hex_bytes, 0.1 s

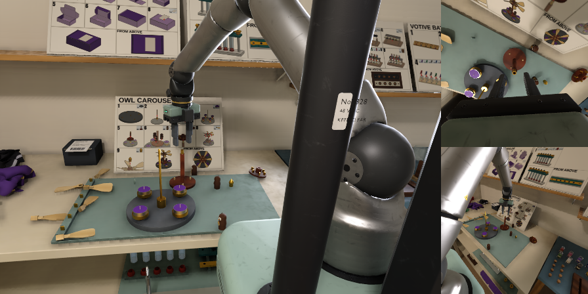R -115 324 871, 0 100 0, 78 0 63, 40. Camera 1295, 1 36 93, 100 -4 0

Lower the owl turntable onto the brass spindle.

7FF803873800800800A3C
